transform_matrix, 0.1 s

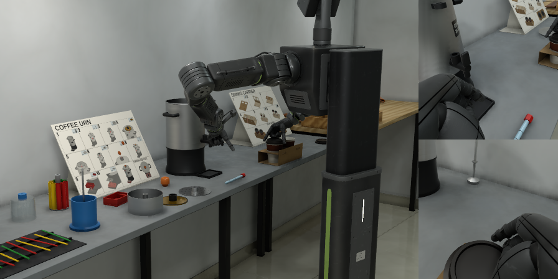R 497 -195 99, -18 49 -86, 94 35 0, 61, tips 13 -11 103, 13 89 104, 5 37 62, -9 34 55, -18 33 50. L 332 206 154, -13 -53 -84, -97 24 0, 61, tips 13 11 103, 13 -90 104, 5 -36 62, -9 -34 56, -18 -32 50. Base. Camera -1426 1597 641, 79 -58 -20, -60 -80 0
right matrix: -0.294 0.939 -0.180 0.497 0.803 0.345 0.485 -0.195 0.518 -0.002 -0.856 0.099; gripper: 0.061; thumb: 0.013 -0.011 0.103; index: 0.013 0.089 0.104; middle: 0.005 0.037 0.062; ring: -0.009 0.034 0.055; little: -0.018 0.033 0.050
left matrix: -0.199 -0.972 -0.128 0.332 -0.815 0.237 -0.530 0.206 0.545 -0.002 -0.839 0.154; gripper: 0.061; thumb: 0.013 0.011 0.103; index: 0.013 -0.090 0.104; middle: 0.005 -0.036 0.062; ring: -0.009 -0.034 0.056; little: -0.018 -0.032 0.050
base: 0.000 0.000 0.000

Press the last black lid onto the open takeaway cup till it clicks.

right matrix: -0.294 0.939 -0.181 0.497 0.804 0.345 0.485 -0.203 0.518 -0.002 -0.856 0.114; middle: 0.005 0.036 0.062; ring: -0.009 0.034 0.054
left matrix: -0.201 -0.971 -0.127 0.332 -0.814 0.237 -0.529 0.206 0.544 -0.003 -0.839 0.154; index: 0.013 -0.089 0.104; ring: -0.008 -0.033 0.056; little: -0.017 -0.032 0.050
